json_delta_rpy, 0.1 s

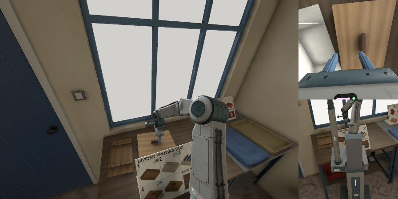R 558 59 1009, -1 0 -100, 99 14 -1, 60. Base. Camera 15 147 1632, 88 -3 -47, -3 -100 0

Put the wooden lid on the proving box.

{"done": true}
